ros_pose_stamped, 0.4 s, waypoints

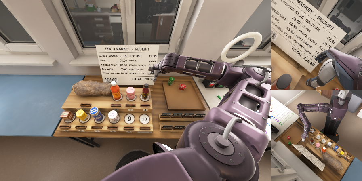R 455 -345 247, 10 8 -99, 89 -44 6, 60, tips 13 3 104, 20 75 106, 5 75 105, -8 34 56, -18 33 50. Base. Head -28 51. Camera 118 -39 638, 56 -30 -77, -47 -88 0
pose: {position: {x: 0.4545, y: -0.3455, z: 0.2471}, orientation: {x: -0.847, y: -0.527, z: -0.064, w: 0.007}}
gripper: {position: 0.0598}
thumb: {thumb_x: 0.0129, thumb_y: 0.0030, thumb_z: 0.1041}
index: {index_x: 0.0196, index_y: 0.0754, index_z: 0.1056}
middle: {middle_x: 0.0050, middle_y: 0.0754, middle_z: 0.1048}
ring: {ring_x: -0.0083, ring_y: 0.0338, ring_z: 0.0555}
little: {little_x: -0.0181, little_y: 0.0329, little_z: 0.0501}
base: {forward: 0.0000, left: 0.0000, turn_left: 0.000}
head: {pan: -0.486, tilt: 0.882}

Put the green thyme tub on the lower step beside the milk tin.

pose: {position: {x: 0.4729, y: -0.4623, z: 0.2274}, orientation: {x: -0.946, y: -0.313, z: -0.088, w: 0.010}}
gripper: {position: 0.0601}
thumb: {thumb_x: 0.0130, thumb_y: 0.0027, thumb_z: 0.1040}
index: {index_x: 0.0196, index_y: 0.0748, index_z: 0.1054}
middle: {middle_x: 0.0050, middle_y: 0.0756, middle_z: 0.1048}
ring: {ring_x: -0.0084, ring_y: 0.0341, ring_z: 0.0551}
little: {little_x: -0.0179, little_y: 0.0329, little_z: 0.0501}
base: {forward: -0.0001, left: -0.0001, turn_left: 0.000}
head: {pan: -0.485, tilt: 0.882}
